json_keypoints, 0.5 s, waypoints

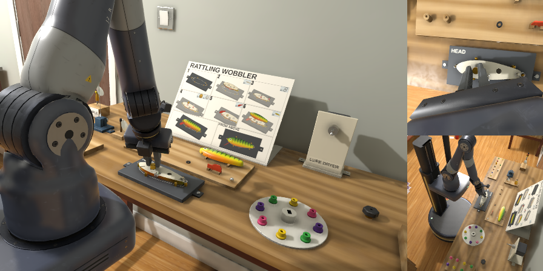R 359 77 48, 37 21 -90, 49 -87 0, 15. Base. Camera -111 -426 421, 75 54 -38, 61 -79 9
{"arm": {"points": [314.2, 51.5, 156.1, 350.0, 92.2, 47.7, 367.3, 61.9, 47.6]}, "base": [0.0, 0.0, 0.000]}

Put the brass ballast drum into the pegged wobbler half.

{"arm": {"points": [314.0, 51.2, 149.4, 351.3, 89.7, 41.0, 365.9, 64.0, 40.9]}}
